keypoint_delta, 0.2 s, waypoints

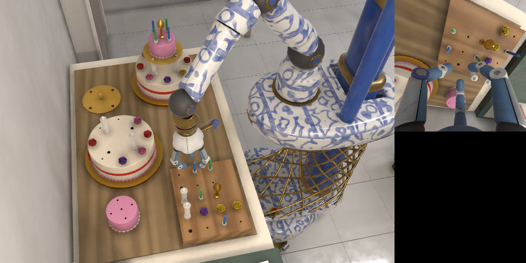R -17 1046 697, 8 100 -4, 0 -4 -100, 35, tips 0 -26 146, 23 13 146, -22 13 147. Base. Camera 1217, 0 79 61, 100 0 0

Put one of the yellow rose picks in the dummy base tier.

R526499465493501498520500510t500501500i500500500m500500500 B500500500
